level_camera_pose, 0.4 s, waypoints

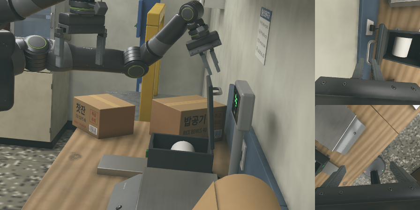R -177 245 1325, 0 100 0, -74 0 -67, 110. L 218 314 1747, 45 89 -5, -89 45 4, 18. Camera 701, 2 25 97, 100 -9 0
R456561581500600500426500433110 L554578687545589495411545504018

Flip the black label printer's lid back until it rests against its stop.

L542586687550586495414551504018
